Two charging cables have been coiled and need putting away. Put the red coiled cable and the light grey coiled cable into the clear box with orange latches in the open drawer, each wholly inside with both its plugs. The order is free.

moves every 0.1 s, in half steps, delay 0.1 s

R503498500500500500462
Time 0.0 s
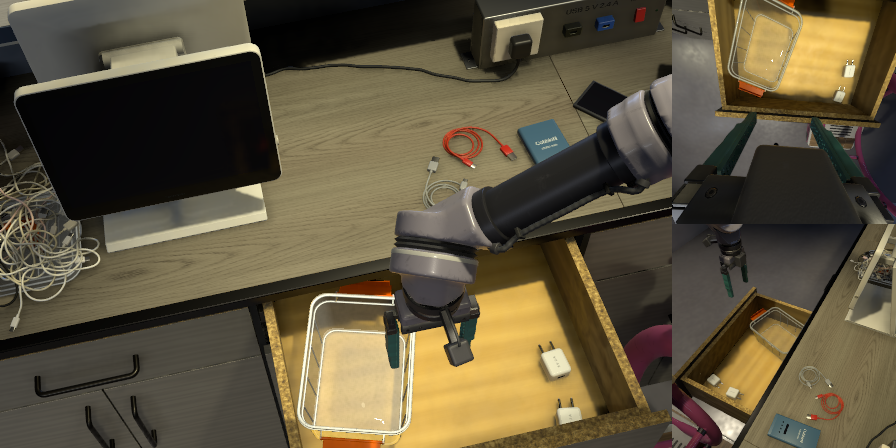C555 R512757379500600500598500520080e593640385

R502500510
R503504525
R507510549500498500500
R509516572500496500500
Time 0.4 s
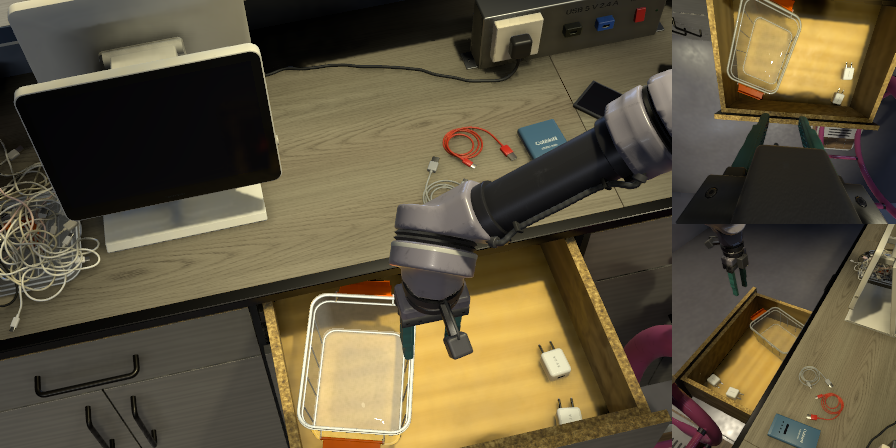C555 R512758382500600500598500520042e593640386

R510520593500494500500
R511522601500494500500
R510522603500494500500
R510522603502496501500
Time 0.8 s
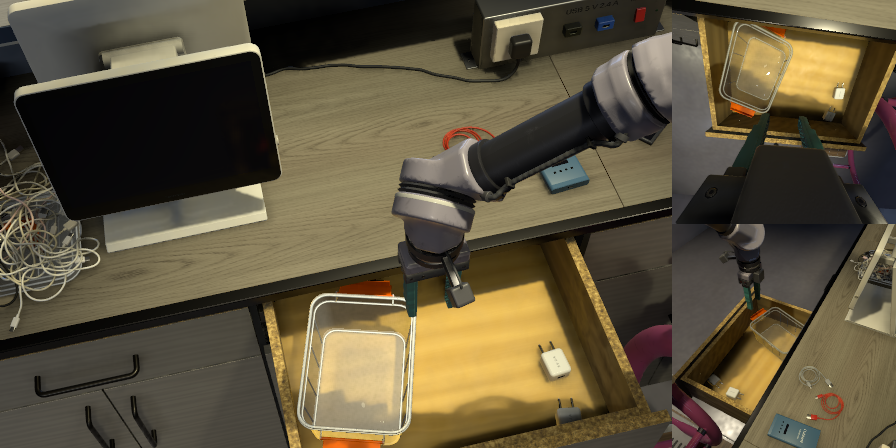C555 R514763402500600500597500524042e592641395

R511522604502496501500
R511522604500494500500
R511524604500494500500
R510524603500494500500
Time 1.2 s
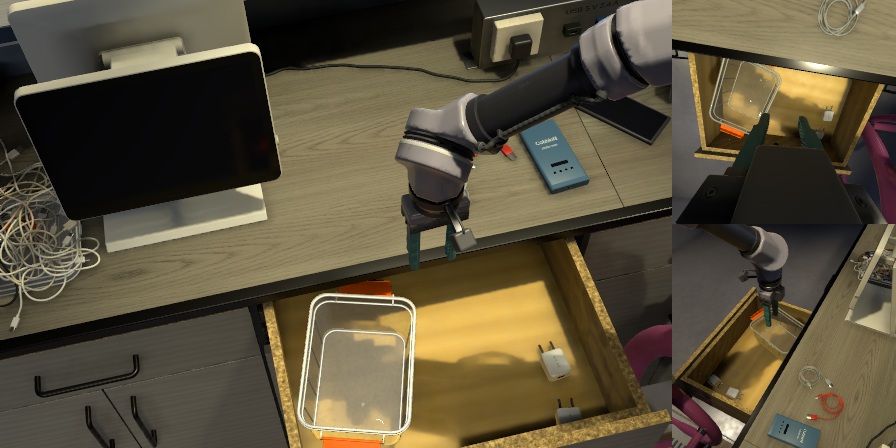C555 R516768423500600500596500528042e591643407

R510524603502494501500
R511528601502494501500
R509536597500494500500
R507542596500496500500
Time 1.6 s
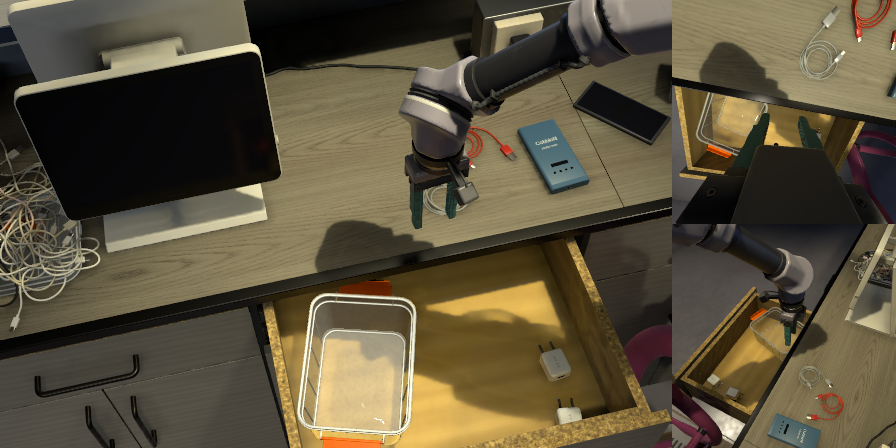C555 R518774445500600500595500532042e590648420

R509552587
R509556574
R506554556
R505544535
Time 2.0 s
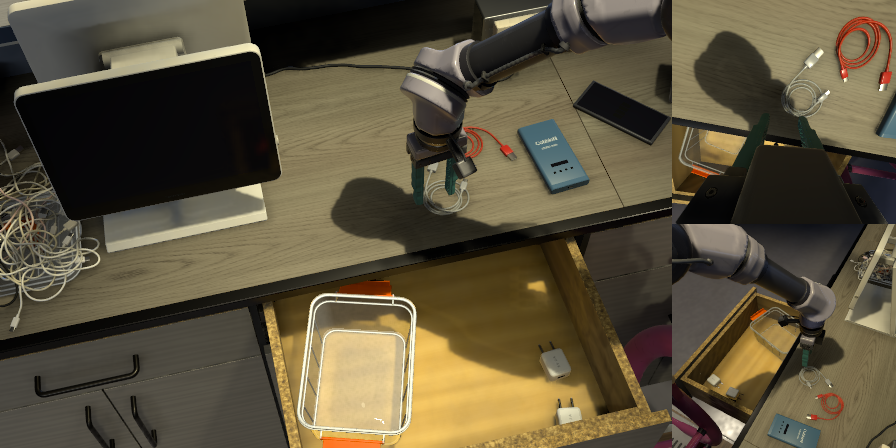C555 R520786462500600500594500533042e588658432

R503526515
R502508504
hold
R501498498
hold
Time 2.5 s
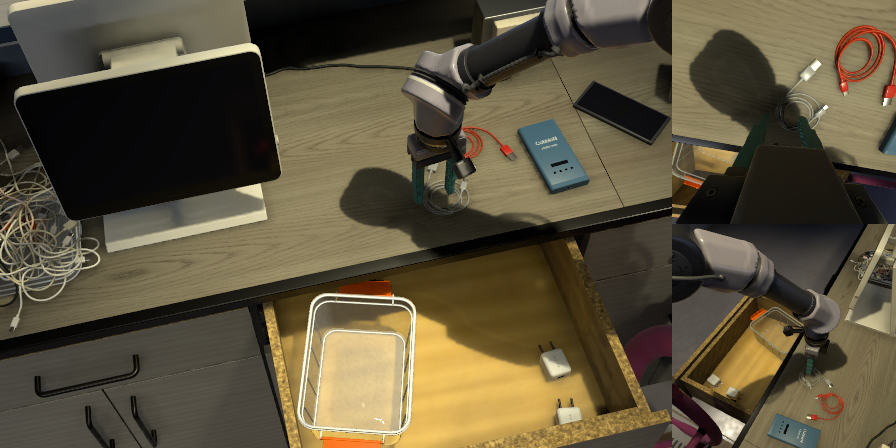C555 R520791466500600500594500533042e587663436

R501500498
R498502499
R497506497
R497508497
R498508499
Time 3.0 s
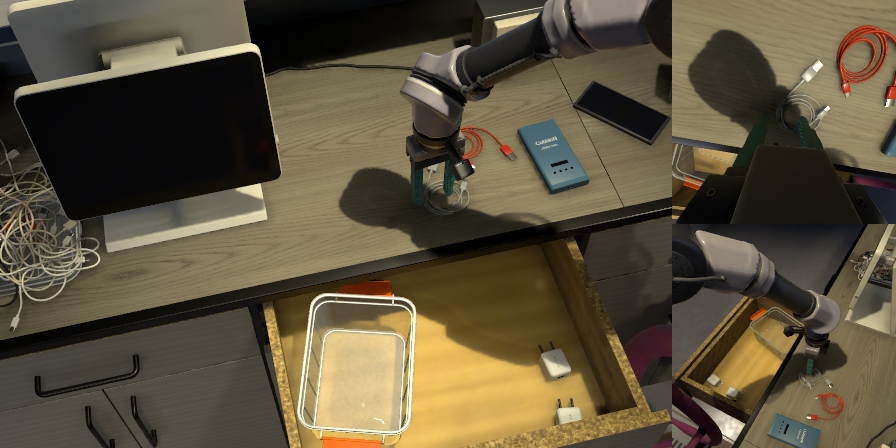C555 R519792466500600500594500533042e586664436

R500508500
R501508498
R501508498
R501510498
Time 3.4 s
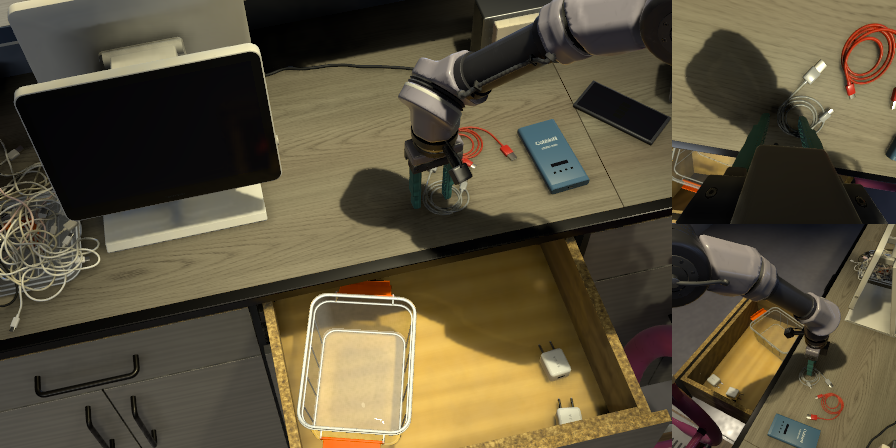C555 R519794466500600500594500533042e585666436

R501510498
R501510498
R501508498
R501498498
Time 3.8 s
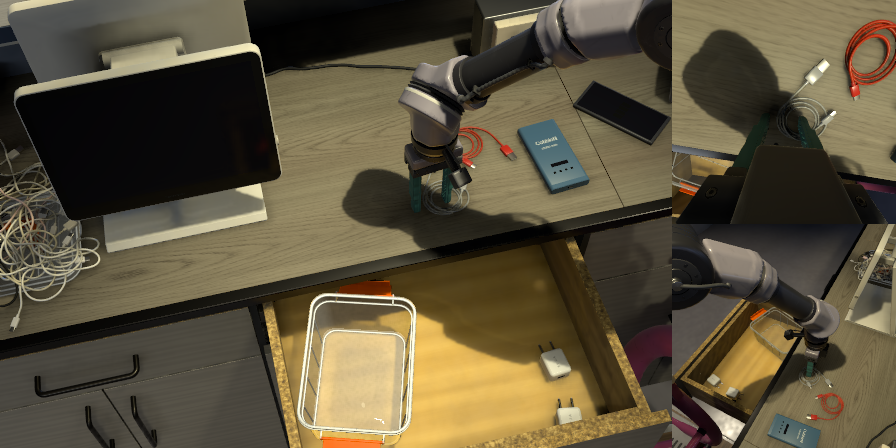C555 R519796466500600500594500533042e585667436

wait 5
R501498498500498500460
R501498498500498500460
R501498498500500500460
hold
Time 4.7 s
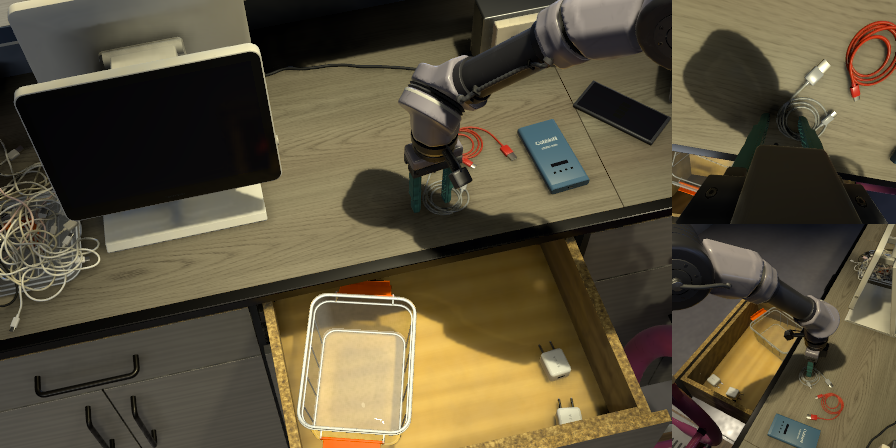C555 R519796466500600500594500534042e585667436

R501498498500500500470
hold
R501492498
R500480497
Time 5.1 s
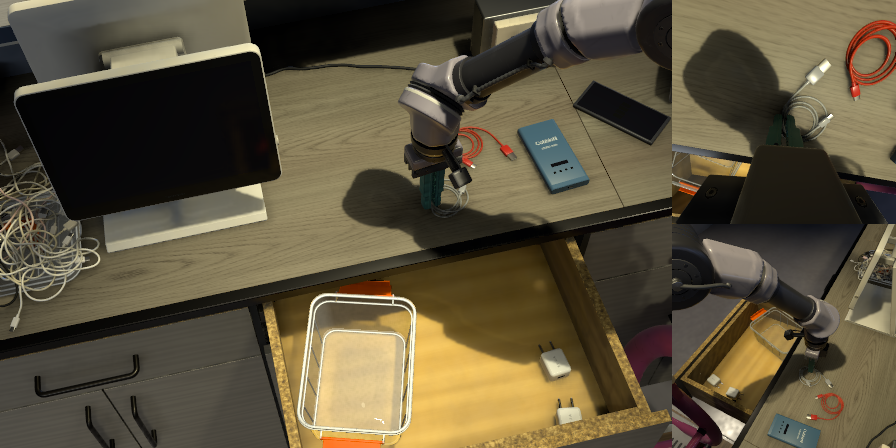C555 R519796466500600500594500534006e585667436

R498462493
R495440483
R490426474
R485416462
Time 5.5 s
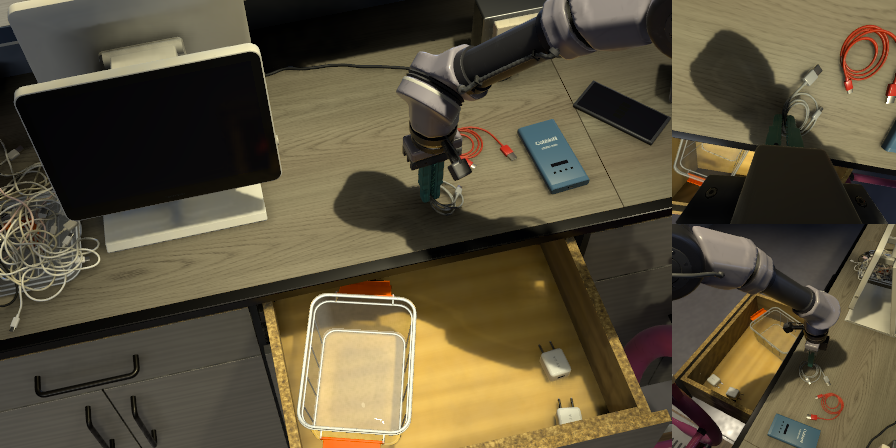C555 R518787464500600500594500534006e586663434

R481418454
R475426441
R472440433
R470452429
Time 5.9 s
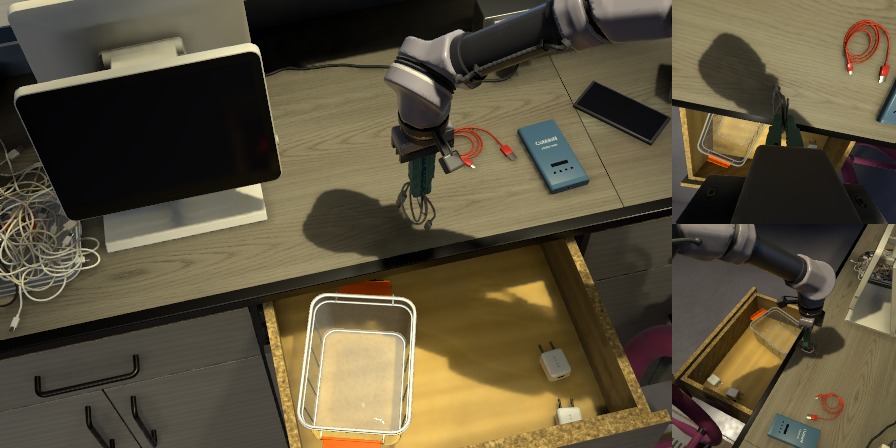C555 R513772453500600500594500534006e588654427

R473466437
R479478452
R487488469
hold
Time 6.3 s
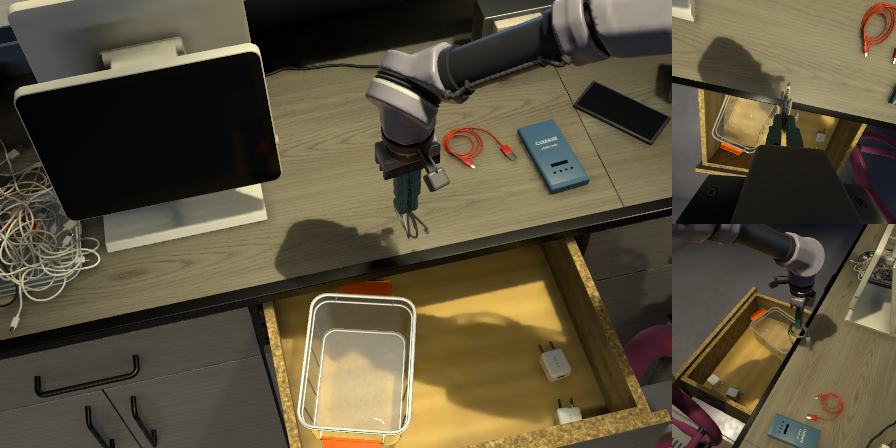C555 R507766442500600500594500533006e587652419

hold
hold
hold
hold
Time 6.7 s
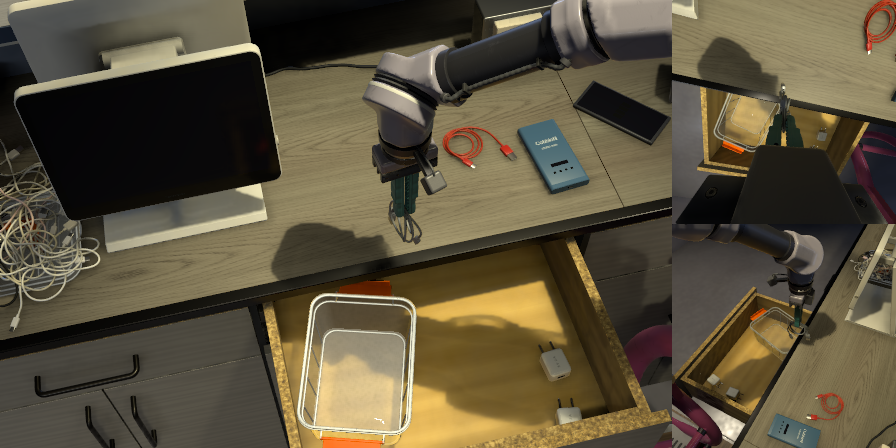C555 R507766441500600500594500534006e587652418

R503496497
hold
R503494497
hold
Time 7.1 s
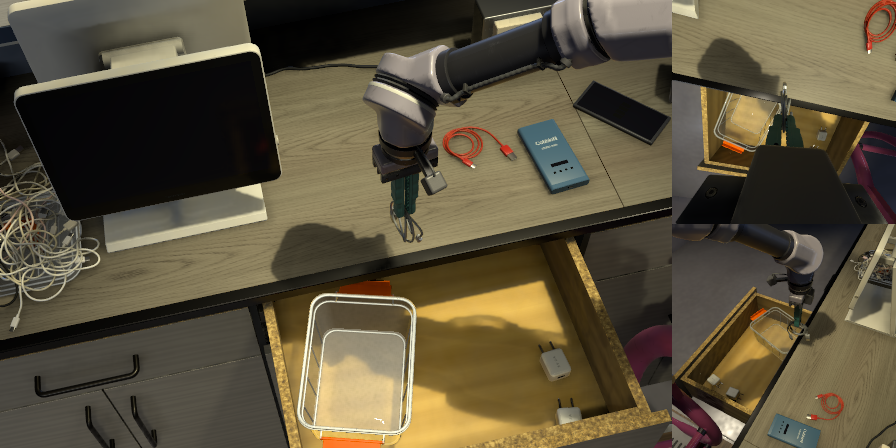C555 R507765441500600500594500534006e587652418

hold
hold
R495498483
R485498462
R470498435
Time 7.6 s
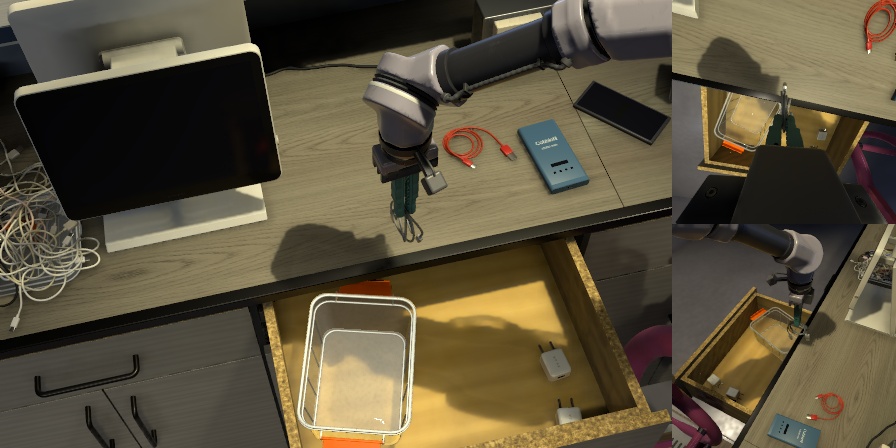C555 R506765440500600500594500534006e587652418

R461498417
R455502402
R454510398
R456530405
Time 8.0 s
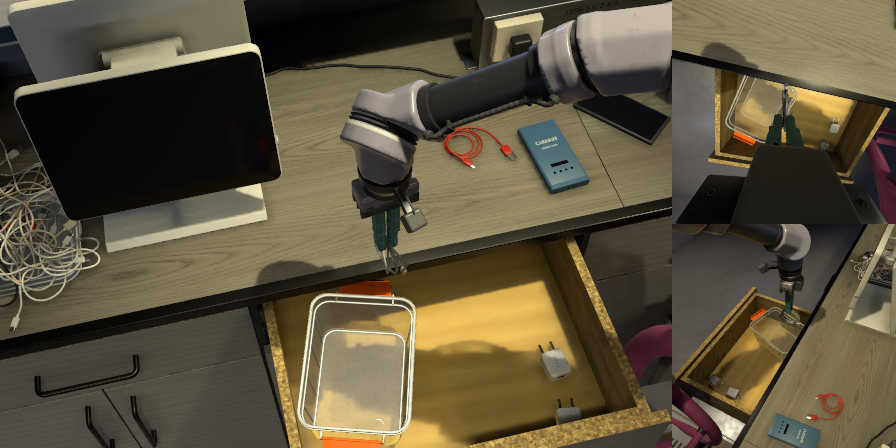C555 R499766424500600500594500534006e583655409

R460552416
R471578438
R483596458
R494608479
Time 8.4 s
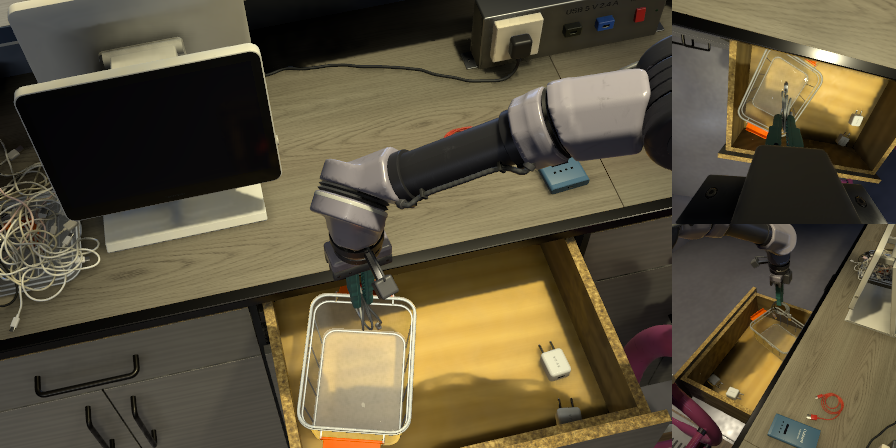C555 R490776407501600500594499534006e576667400

R499610492
R501610498
R500608500
R501596498
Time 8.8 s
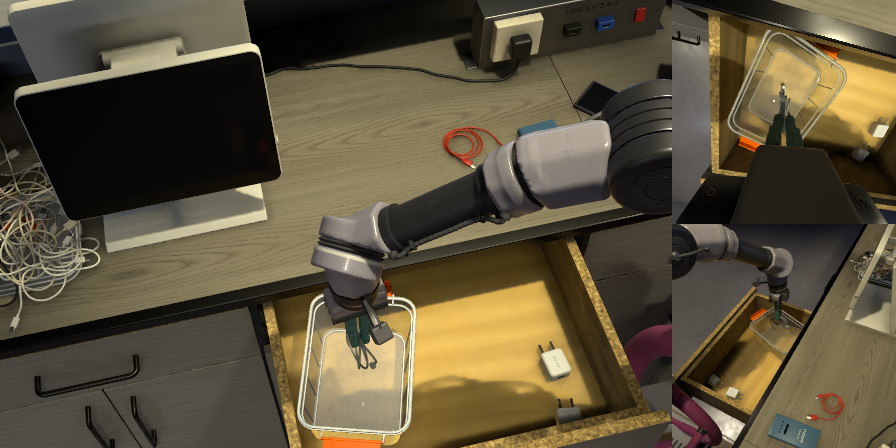C555 R489799404501600500594500534006e570683399

R503584500
R503572497
R503568497
R499556494
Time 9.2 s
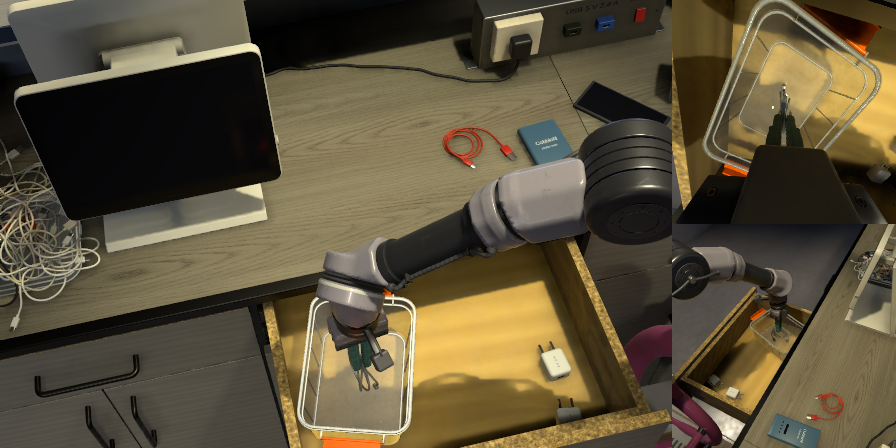C555 R489817404501600500594500534006e567698400

R501546496502500501524
R503526497
R504510498
R503500500
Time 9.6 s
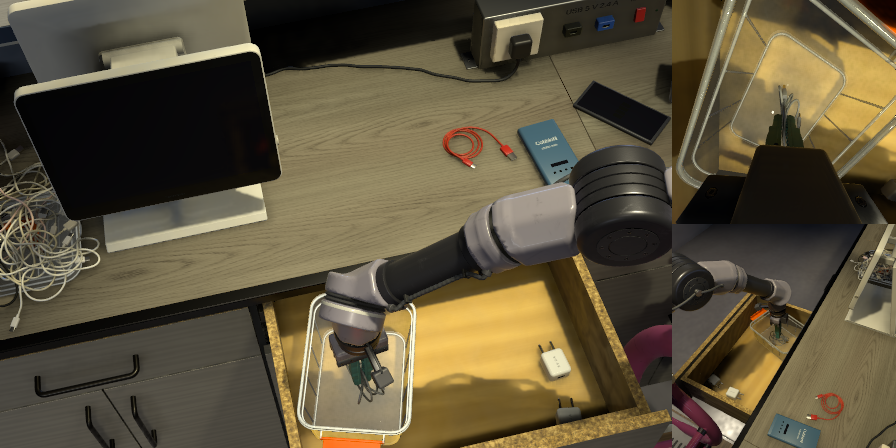C555 R489829403500600500594500534006e566707399

hold
hold
hold
hold
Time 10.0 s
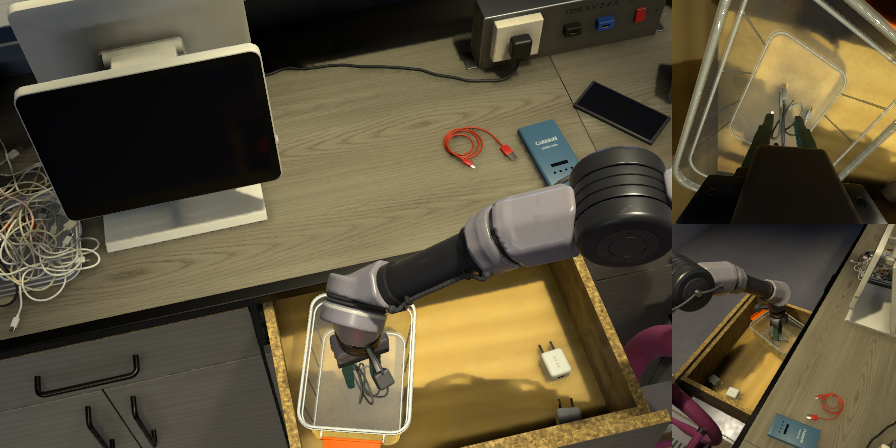C555 R489829403500600500594500534030e566707399

R501480498
R501458498
R501428496
R504408495
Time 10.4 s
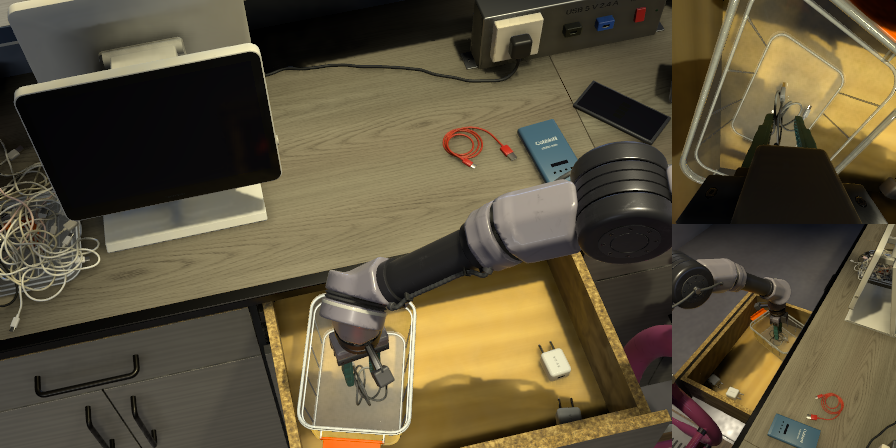C555 R489827403500600500594500534030e567703399

R502392494
R503388497
R503384503
R508386512
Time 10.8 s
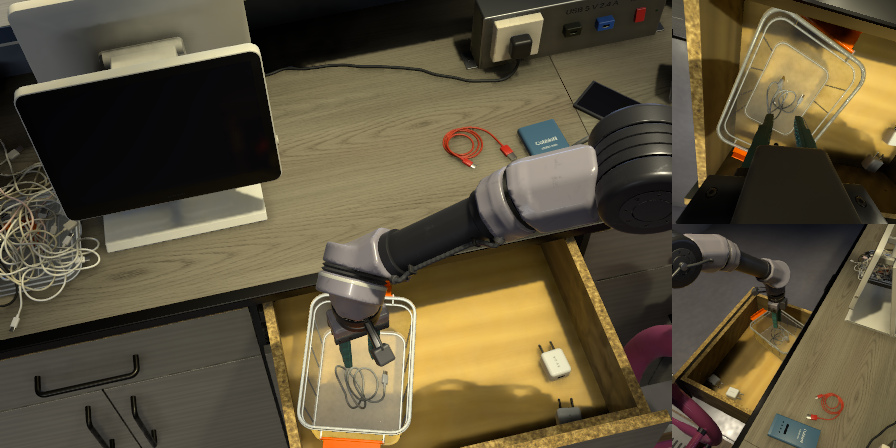C555 R489805402499600500594500534030e569686398

R516394528
R523404544498498499512
R529426557498490499500
R532446562500482500500
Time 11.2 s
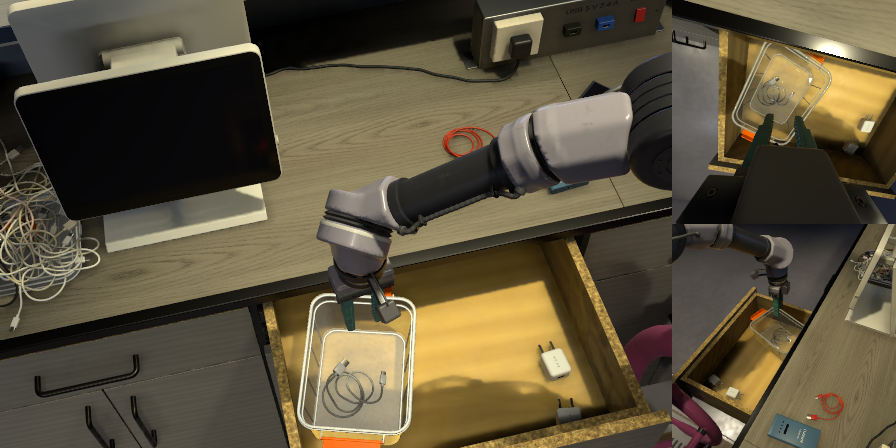C555 R491783408500600500594500534030e575669401

R534466569500472500500
R537478576500466500500
R542490588501464498500
R546494596501466498500
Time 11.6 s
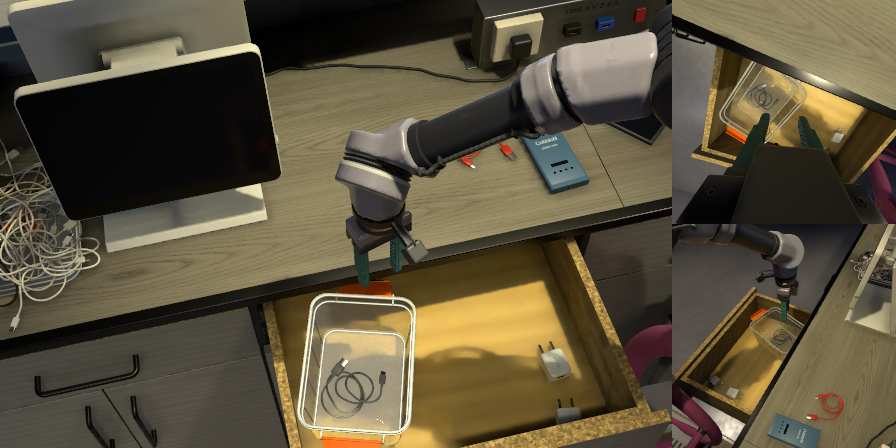C555 R498775422499600500586501551042e580660410

R548498600500468500500
R548500600500470500500
R548500600500470500500
R549500601500470500500
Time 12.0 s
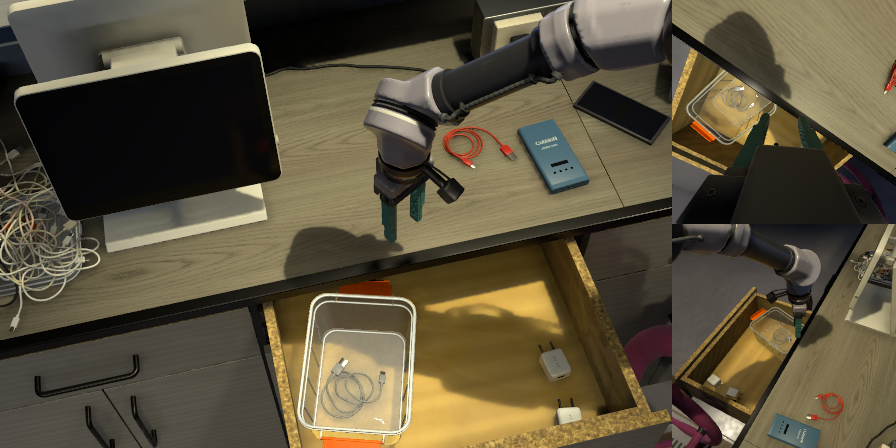C555 R507775443500600500572500569042e586656424

R548498600500470500500
R548500600500470500500
R547500597500468500500
R547502595500466500500
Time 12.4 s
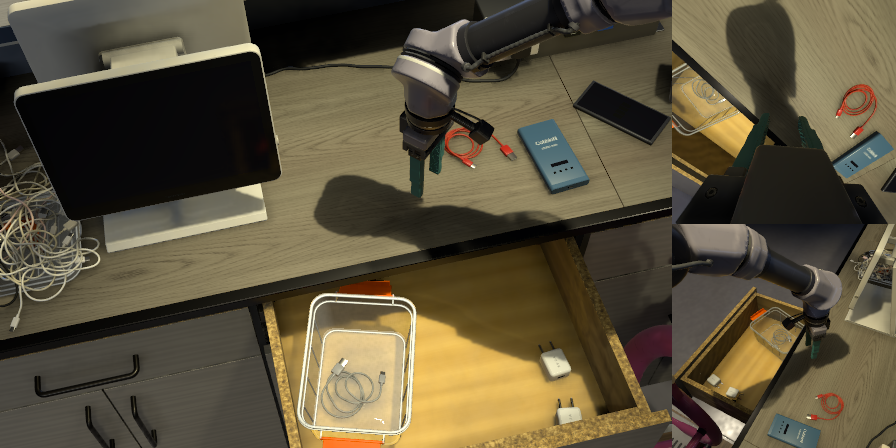C555 R517776464500600500555500584042e592656438

R542504585501464498500
R537508576500464500500
R535514574500472500500
R537522579502480501500
